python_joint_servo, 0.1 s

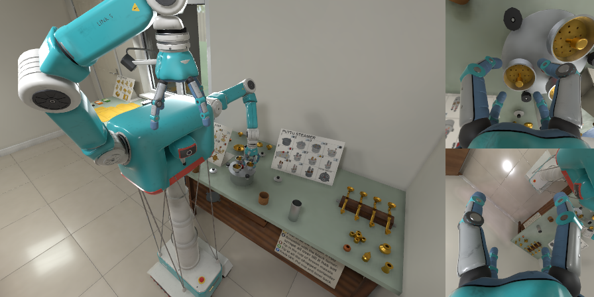R joints 150 55 -106 68 143 -115 -46, 365 -209 787, 0 0 -100, 0 100 0, 126, tips 0 -73 123, 72 0 123, 0 72 123, -72 0 123. L joints 6 100 -61 128 -123 42 -73, 183 476 150, 0 0 -100, -53 -85 0, 76, tips 0 45 123, 45 0 123, 0 -45 123, -45 0 123. Torso joints 600. Base. Camera 694 -490 970, -51 66 -55, 79 61 0
right.servo_j([2.611, 0.969, -1.858, 1.191, 2.498, -2.013, -0.808])
right.gripper.move(0.126)
right.move_thumb(0.000, -0.073, 0.123)
right.move_index(0.072, 0.000, 0.123)
right.move_middle(0.000, 0.072, 0.123)
right.move_ring(-0.072, 0.000, 0.123)
left.servo_j([0.098, 1.744, -1.058, 2.231, -2.149, 0.728, -1.278])
left.gripper.move(0.076)
left.move_thumb(0.000, 0.045, 0.123)
left.move_index(0.045, 0.000, 0.123)
left.move_middle(0.000, -0.045, 0.123)
left.move_ring(-0.045, 0.000, 0.123)
torso.move(0.600)
base.move(0.000, 0.000, 0.000)

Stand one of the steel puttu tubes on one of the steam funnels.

right.servo_j([2.611, 0.970, -1.858, 1.192, 2.498, -2.013, -0.808])
left.servo_j([0.104, 1.779, -1.050, 2.257, -2.124, 0.726, -1.283])
left.move_ring(-0.045, 0.000, 0.124)
